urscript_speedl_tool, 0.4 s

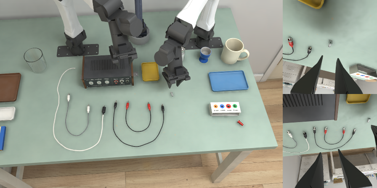R -73 824 625, 14 88 -46, 97 -2 25, 37. L 124 938 609, 13 86 -49, 96 2 28, 32. Camera 998, -1 86 52, 100 1 0

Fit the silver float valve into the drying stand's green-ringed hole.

speedl(in_tool([0.000, 0.000, 0.000, 0.00, 0.00, 0.00]), a=5) # right
rq_move(129) # right
speedl(in_tool([-0.065, 0.060, 0.012, -0.29, 0.09, -0.59]), a=5) # left
rq_move(90) # left
